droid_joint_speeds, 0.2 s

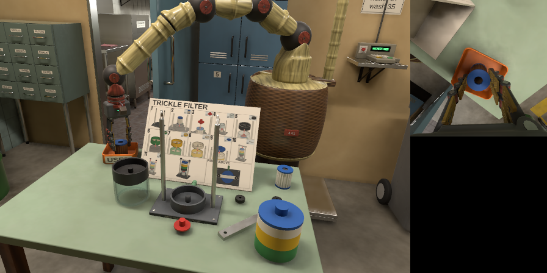R joints 70 60 22 50 0 48 73, 288 -715 68, -1 0 -100, 60 -80 0, 53. Torso joints 302. Camera 1337 -331 572, -92 -3 -40, -5 100 4

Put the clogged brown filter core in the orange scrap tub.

[0.00, 0.01, -0.01, -0.01, -0.01, 0.04, 0.01, 0.41, 0.000]
